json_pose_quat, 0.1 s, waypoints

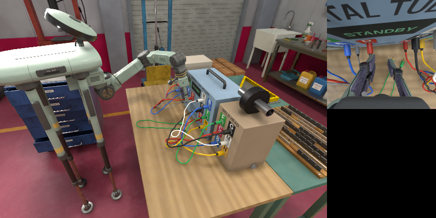R 634 -367 996, 24 -9 -97, -37 -93 0, 33. Base. Camera 33 -1096 1549, 42 70 -57, 86 -52 0
{"arm": {"position": [0.634, -0.367, 0.996], "rotation": [0.025, 0.974, -0.185, 0.127], "gripper": 0.033}, "base": [0.000, 0.000, 0.000]}

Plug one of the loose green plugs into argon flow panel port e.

{"arm": {"position": [0.583, -0.395, 0.926], "rotation": [0.034, 0.956, -0.264, 0.126]}}
